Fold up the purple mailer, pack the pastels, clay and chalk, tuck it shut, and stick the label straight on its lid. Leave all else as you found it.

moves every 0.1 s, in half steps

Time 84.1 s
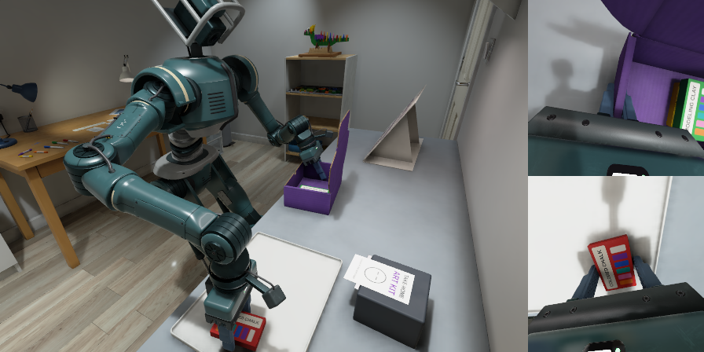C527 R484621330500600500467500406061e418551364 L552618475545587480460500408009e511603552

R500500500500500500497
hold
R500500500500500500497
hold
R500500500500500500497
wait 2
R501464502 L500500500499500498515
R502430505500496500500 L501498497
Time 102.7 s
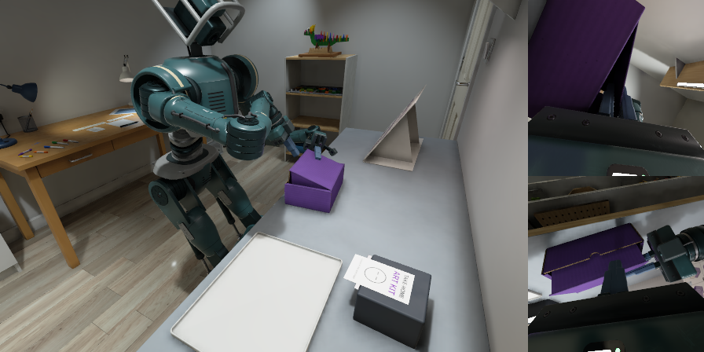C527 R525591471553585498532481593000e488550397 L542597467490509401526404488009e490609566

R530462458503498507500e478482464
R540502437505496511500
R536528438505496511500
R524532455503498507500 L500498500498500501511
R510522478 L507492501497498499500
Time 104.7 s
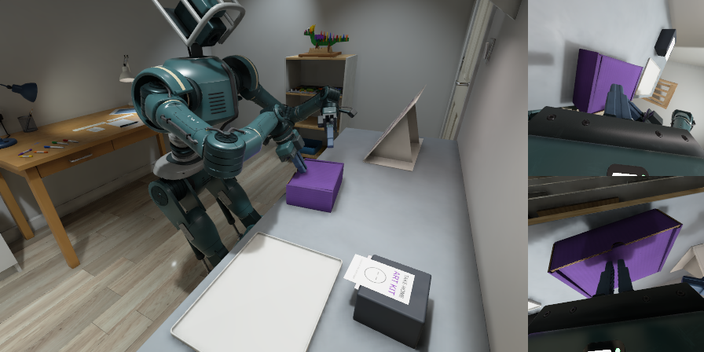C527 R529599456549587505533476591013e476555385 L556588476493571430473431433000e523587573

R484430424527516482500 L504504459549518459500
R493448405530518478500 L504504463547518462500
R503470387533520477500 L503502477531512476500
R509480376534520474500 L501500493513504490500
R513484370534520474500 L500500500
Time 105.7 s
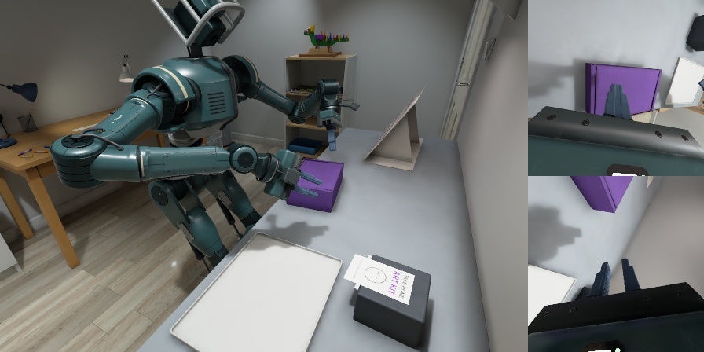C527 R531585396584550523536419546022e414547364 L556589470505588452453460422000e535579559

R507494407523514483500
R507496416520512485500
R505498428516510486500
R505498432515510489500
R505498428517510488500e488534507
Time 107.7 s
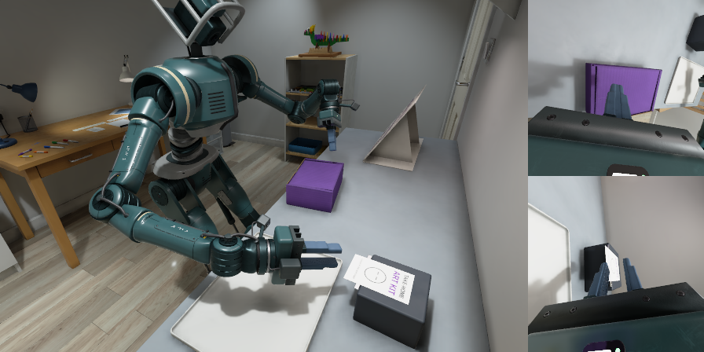C527 R534599353598514512514401501026e412582378 L556589470505588452453460422000e535578559

R519540505e533546529
R531516486e547522512
R537510479e553514507
R528504483e541506504
Re520502500
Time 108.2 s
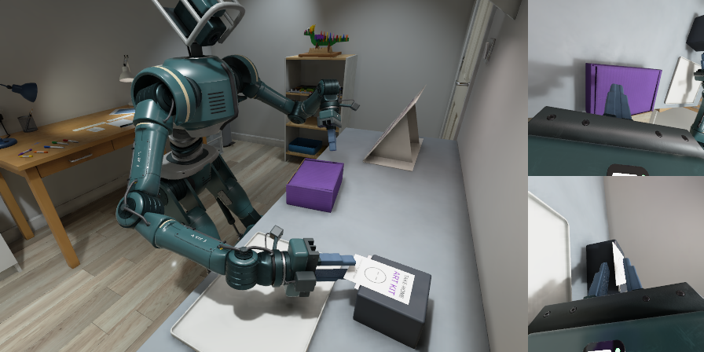C527 R541603350598514512514401501026e423589383 L556589470505588452453460422000e535578559

R501498497
R499500498500500500474
hold
R500500500
hold
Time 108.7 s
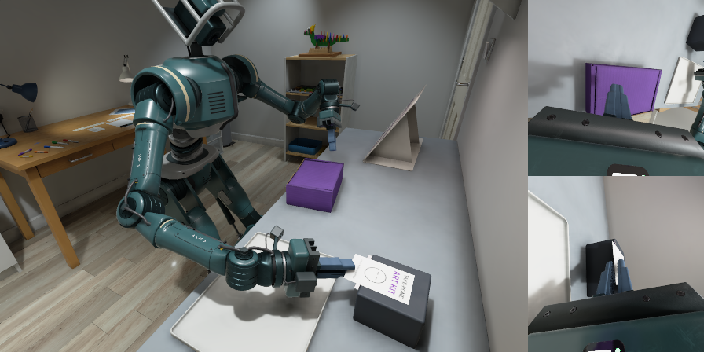C527 R541603350598514512513401501003e423589383 L556589470505588452453460422000e535578559

hold
hold
hold
hold
hold
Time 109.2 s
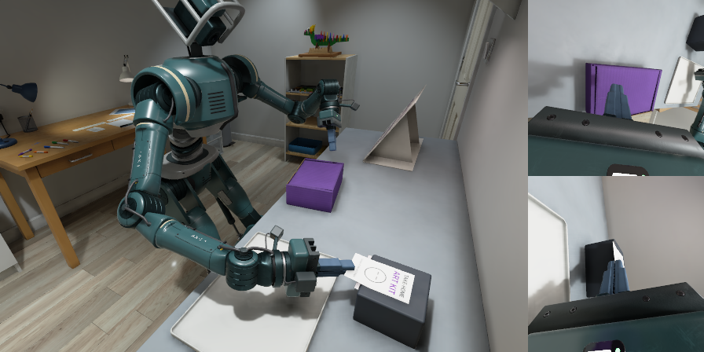C527 R541602350598513512513401501000e423589383 L556589470505588452453460422000e535578559

R493478505
R486456508
R480438513
R476438519501498497500
R470438535500498491500
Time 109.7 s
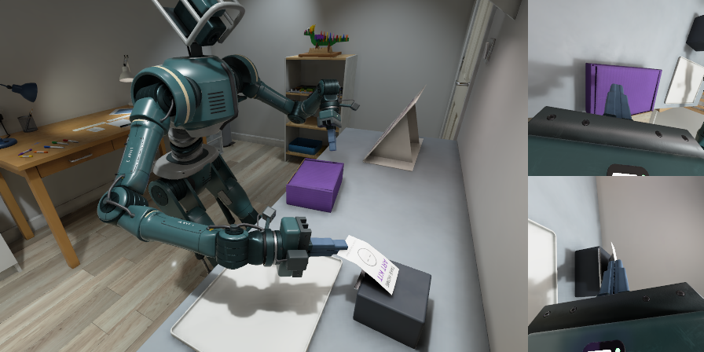C527 R536590353598512513512401501000e416584379 L556589470505588452453460422000e535578559

R467444558501498488500e447504513
R473464593503496492500e446506517
R484488618504494498500
R493500632503494501500
R495504631503494501500
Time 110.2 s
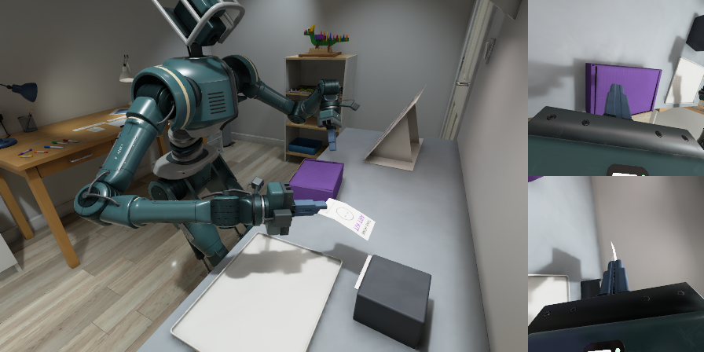C527 R531584380598508516509400499000e403581380 L556589470505588452453460422000e535578559

R495502612503494501500
R497500591503494501500
R496500580503494501500
R495502583503494501500
R493504593
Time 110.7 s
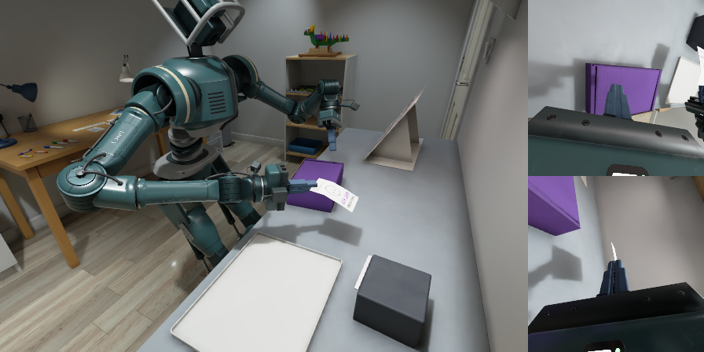C527 R530585404597508521509400497000e406564370 L556589470505588452453460421000e535578559

R493506604503496501500
R493506619503494503500e552512494
R492506630503492503500e570514495
R492504635502492504500e587516499
R492506635503492503500e604520507
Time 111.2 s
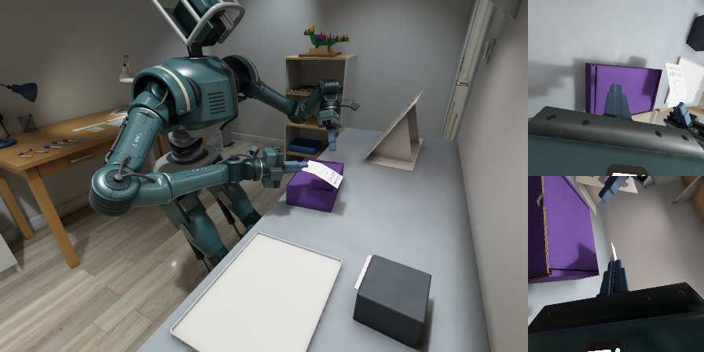C527 R528585436596510526511401495000e421566368 L556589470505588452453460421000e535578559

R493508628504492505500e609522515
R494514610504494505500e605522524
R494530570504496509500e572512520
R496546530506498513500e539500509
R498554505506500515500e521494502
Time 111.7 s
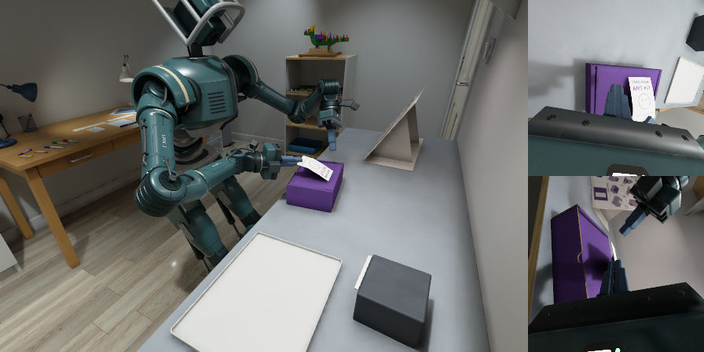C527 R527593456594515530518402492000e443570372 L556589470505588452453460422000e535578559

R498552501506500515500e516494502
R498534501e511494500
R499514498e504496498
hold
hold
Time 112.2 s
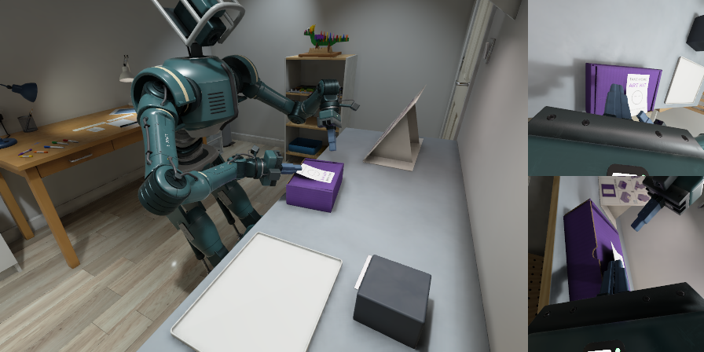C527 R526599456593519530524403489000e445569372 L556589470505588452453460422000e535579559

R499498498 L489508470502498499500
R498500496 L476516441505498498500
L471520423507496497500
L472520427507496497500
L473520429505496498500
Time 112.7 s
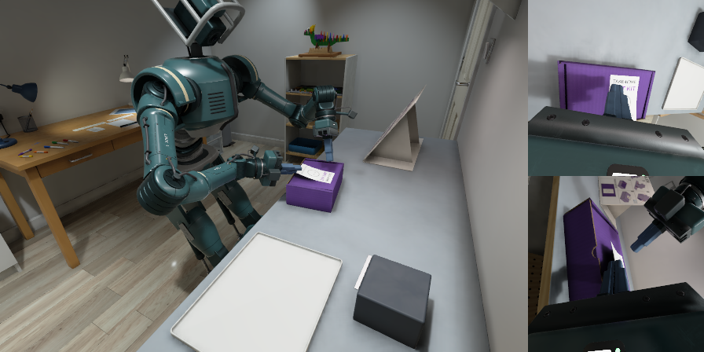C527 R526599455593519530523403490000e445569372 L550593455508590457454465418000e536579546

L475522433505498498500
L481524452503498497500
L490528476
L497532493
L499530498500500500500
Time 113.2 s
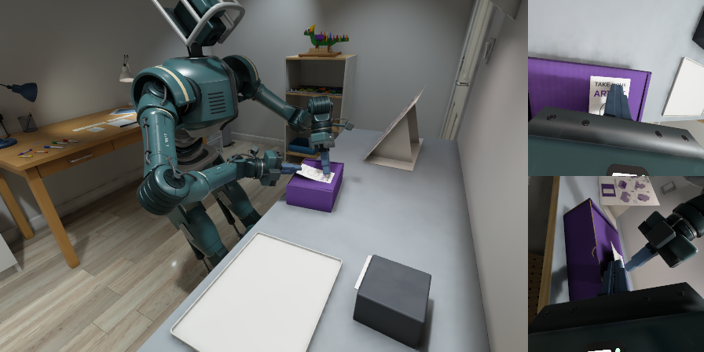C527 R526599455593519530524403490000e445569372 L547600446510591459455467417000e534581537

L500520500
hold
hold
hold
L501504502
R500498500500500500511 L501506502
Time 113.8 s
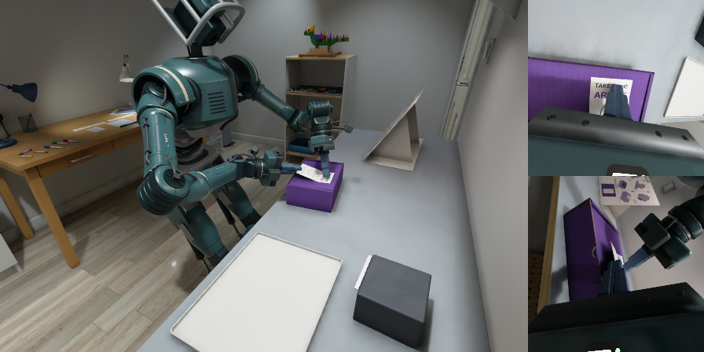C527 R526599455593519530524403490000e445569372 L547601446510591459455467417000e533582537

R500496500
R497492499
R479494496
R458496490
R445498480501496502500
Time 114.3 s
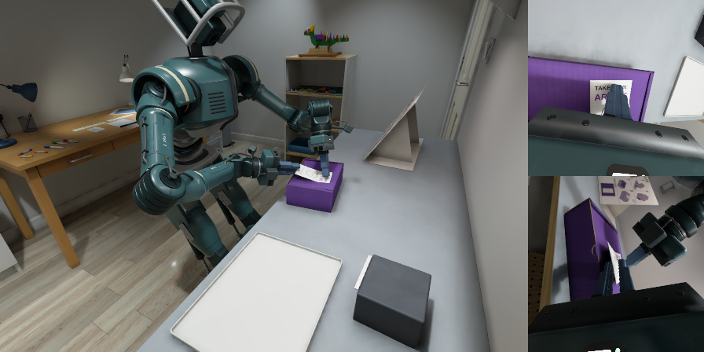C527 R523597454593519530523403490011e442568371 L547601446509591459455467417000e533582538

R452498460500496500500 L503504501
R460498443500494500500 L503494501
R463492431500494500500 L499484503
R465478421500494500500 L476486510
R466466419500494500500 L455498518
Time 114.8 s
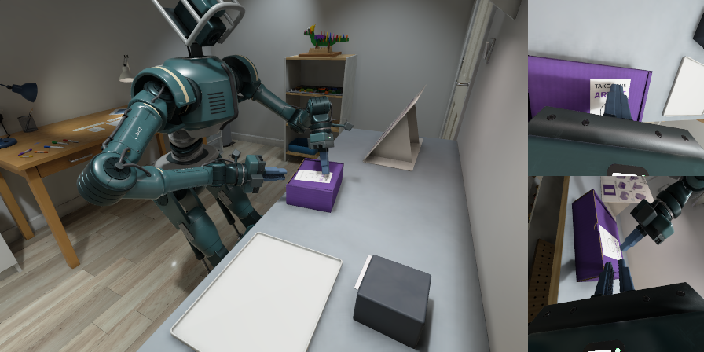C527 R512595439592520534524403491011e419556365 L545599447510591459455467417000e534582538

R467454416500494500500 L463516516
R469450420502496499500 L485524506
R473456429502498499500 L498510501
R475464439500498500500 L500492500
R480470445500496500539 L498482501
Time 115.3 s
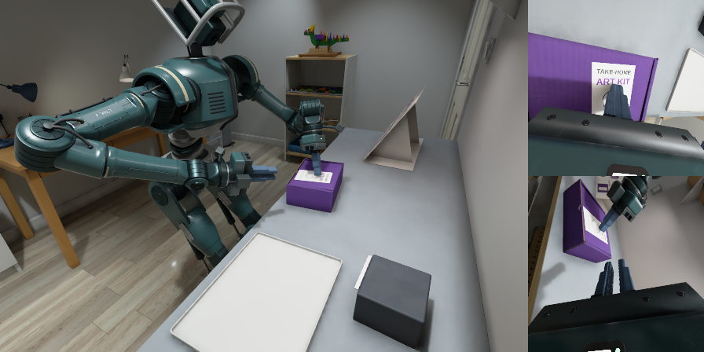C527 R504584420591520538524403492011e394539368 L540601449510591459455467417000e532584540

R487480466 L480484509
R494492487 L459496516
L463518516
L484526507
L498508501
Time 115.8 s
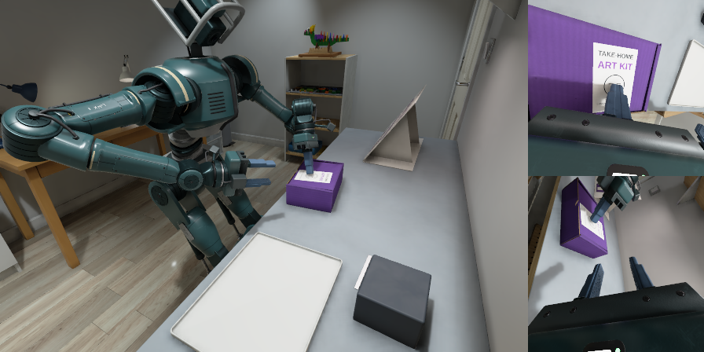C527 R502581415590519539524403492050e390535370 L534602452510591459455467417000e531586542

L498482501
L479482507
L457492517
L463512516
L485524506
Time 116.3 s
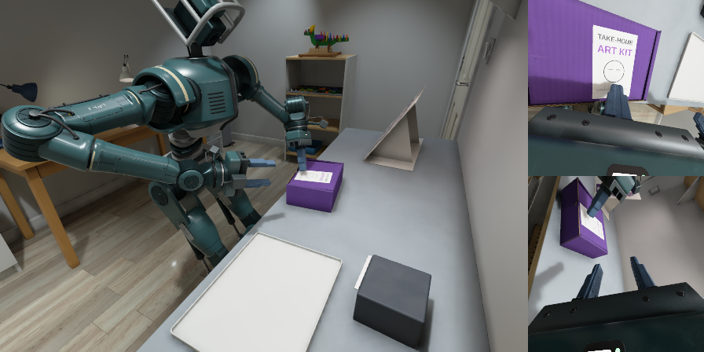C527 R502581415590519539524403492050e390535370 L528600454510591459455467417000e530587542

L498522501
hold
hold
L500480500
L501454502501500502540
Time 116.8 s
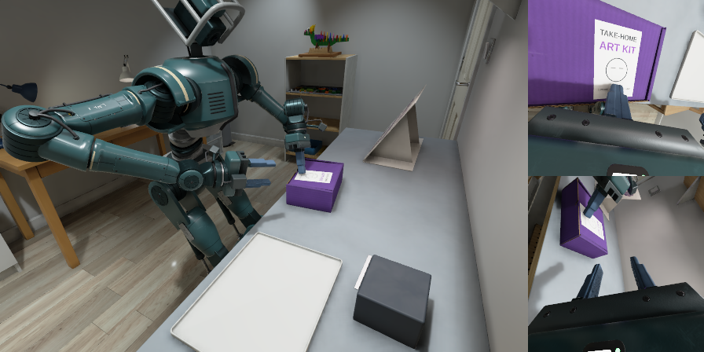C527 R502581415590519539524403492050e390535370 L528601454510591459455467417000e529588543

L506440508500500500540
L510446524500500500540e528464509
L521456548500500500540e533456545
L533464569500500500539e525460572
L538470582e519456592
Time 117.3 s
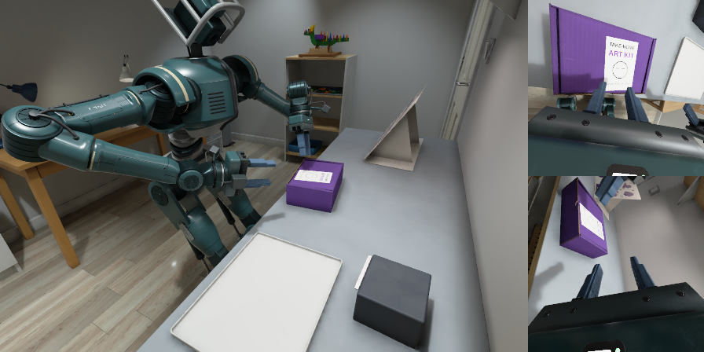C527 R502581415590519539524403492050e390535370 L532588463510591459455467417039e536579549

L539472588e511458598
L540472590e499466597
L540474590501500502500
L540474590
L540474590
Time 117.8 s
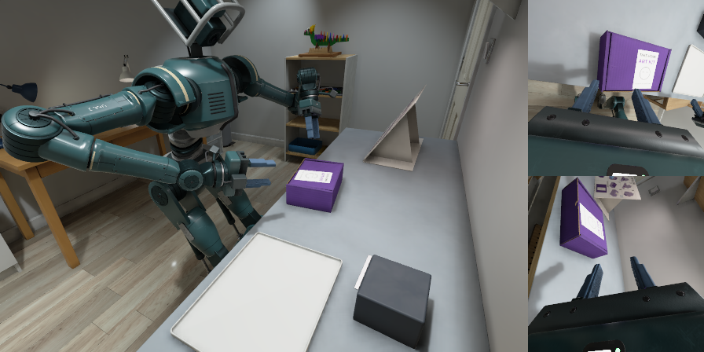C527 R502581415590519539524403492050e390535370 L542581487509591459455467417060e535570574

L540474590
L538476582
L525484552
hold
L501500502
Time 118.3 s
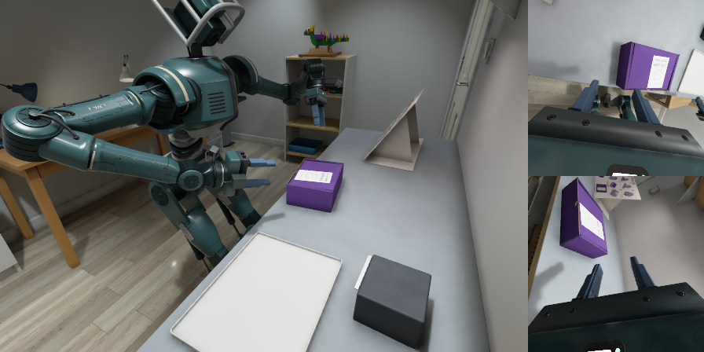C527 R502581415590519539524403492050e390535370 L550576503509591459455467417060e529564589

hold
L499502494500500500460
L498514455500500500460
R500500500 L497528414500500500460
L495534389500500500460
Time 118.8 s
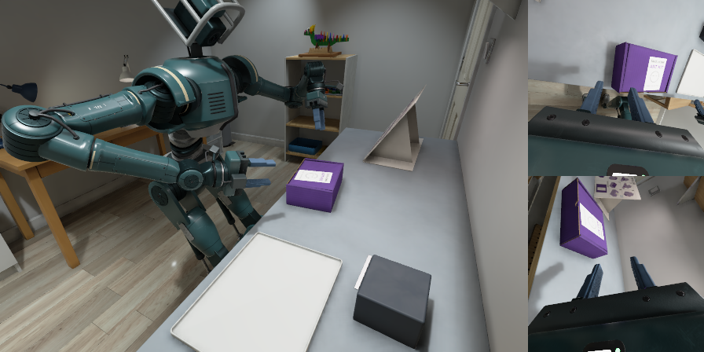C527 R502581415590519539524403492050e390535370 L549579494509591459455467417040e533567580

L494534387500500500460
L495534389
L495534389499498498500
L495534389
L495532389
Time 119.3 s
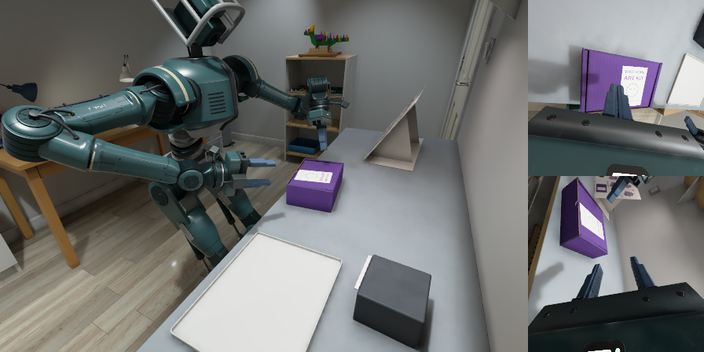C527 R502581415590519539524403492050e390535370 L548588465509591459455467417000e539574554

L495532395
L496534408
L498538442
L500540476
L501542497
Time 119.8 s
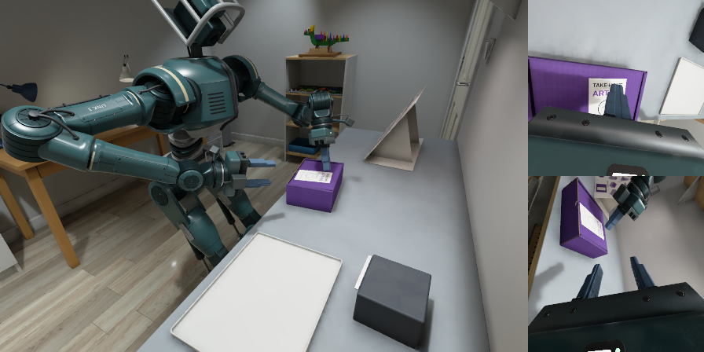C527 R502581415590519539524403492050e390535370 L547597446510591459456467417000e537577538

L500540500
L500526500
L500508500
L500496500
L496484502
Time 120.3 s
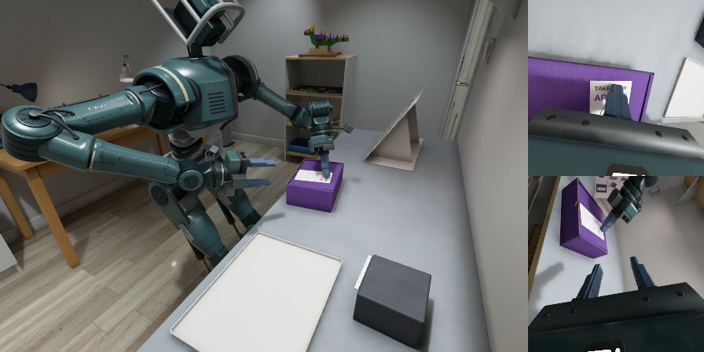C527 R502581415590519539524403492050e390535370 L547601446510591459455467417000e536579539

L474484509
L453496518
L461516515
L485524506
L498518501
